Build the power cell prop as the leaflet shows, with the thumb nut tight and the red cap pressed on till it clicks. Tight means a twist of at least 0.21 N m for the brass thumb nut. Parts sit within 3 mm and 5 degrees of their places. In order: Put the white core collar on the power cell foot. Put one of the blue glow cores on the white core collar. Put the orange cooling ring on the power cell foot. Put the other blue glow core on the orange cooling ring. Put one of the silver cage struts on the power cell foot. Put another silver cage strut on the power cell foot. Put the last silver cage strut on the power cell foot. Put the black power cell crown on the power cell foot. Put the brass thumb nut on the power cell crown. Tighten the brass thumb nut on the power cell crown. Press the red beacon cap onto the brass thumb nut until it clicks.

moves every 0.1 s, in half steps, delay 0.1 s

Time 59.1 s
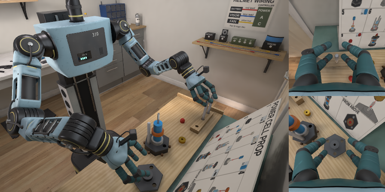C534 R495612323565575507512500401052t519466631i519534631m481534631r481466631e395594355 L568601392556560443429500430021t519518631i519481631m481481631r481518631e504602484

Lt500495500i500506500m500505500r500494500
Li500506500m500505500
Lt500499500i500503500m500502500r500499500
Lt500497498i500504498m500505497r500494497
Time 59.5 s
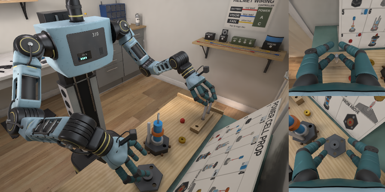C534 R495612323565575507512500401052t519466631i519534631m481534631r481466631e395594355 L568601392556560443429500430008t519511631i519487631m481487632r481512632e504602484

Lt500499500i500502500m500504499r500497499
hold
Lm500505500r500497500
L498492502r500496499
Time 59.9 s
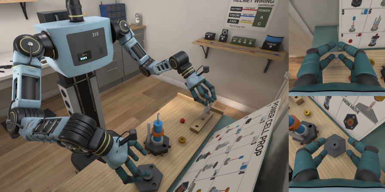C534 R495612323565575507512500401052t519466631i519534631m481534631r481466631e395594355 L568601392556560443429500430004t519510631i519490631m481487631r481512632e504602484

L498482502m500505499
L498468500m500505498r500494498
L496456500m500506498
L489450491
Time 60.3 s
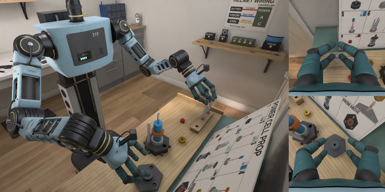C534 R495612323565575507512500401052t519466631i519534631m481534631r481466631e395594355 L568599392556560443429500430004t519510631i519490631m481488632r481513632e505602483

L478452478m500506498r500493497
L459460458500498500500r500492497
L443466441
L430476428500496500500m500507497r500492497e487484439
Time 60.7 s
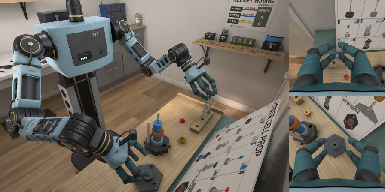C534 R495612323565575507512500401052t519466631i519534631m481534631r481466631e395594355 L565591389556560443429500430004t519510631i519490631m481488632r481512632e506599478

L421482419500496500500e482482434
L415488416500496500500m500508497r500491496e476482432
L413494416500496500500m500508497e468484431
L409498416500496500500r500490496e464484433
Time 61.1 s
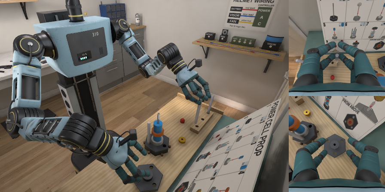C534 R495612323565575507512500401052t519466631i519534631m481534631r481466631e395594355 L552587375558560445431500428004t519510631i519490631m481489632r481512632e503597467

L409502418498496500500r500490496e459482434
L406506424498496500500m500508496e457482440
L409508434498496500500m500509496r500489496
L414512448
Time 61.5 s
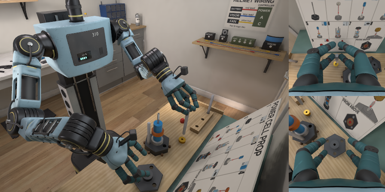C534 R495612323565575507512500401052t519466631i519534631m481534631r481466631e395594355 L537588360559560447433500426004t519510631i519490631m481488632r481512632e496594456

L423514465r500489495
L437516485m500510496r500488495
L452516500500500502500
L469512507r500488495
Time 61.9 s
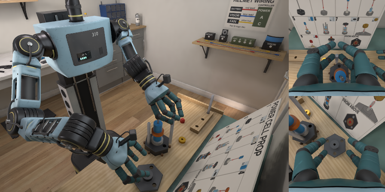C534 R495612323565575507512500401052t519466631i519534631m481534631r481466631e395594355 L523590353560560447434500425004t519510631i519490631m481488631r481512631e489593450

hold
Lm500511496r500487495
hold
hold
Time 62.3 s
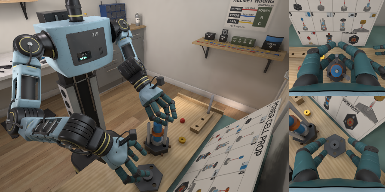C534 R495612323565575507512500401052t519466631i519534631m481534631r481466631e395594355 L519592353560560447434500425004t519510631i519490631m481488631r481512631e487594450

Lm500512495r500487494
hold
L502498504r500486494
Lm500513495
hold
L500498504m500514494
hold
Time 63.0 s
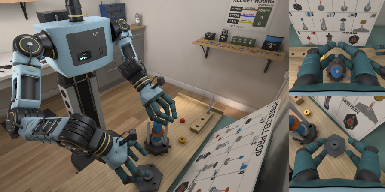C534 R495612323565575507512500401052t519466631i519534631m481534631r481466631e395594355 L519592353560560447434500425004t519510631i519490631m481488632r481511631e487594450

Lr500486494
hold
Lm500515494r500485494
hold
Lm500515493r500485493
Lm500515493r500484493
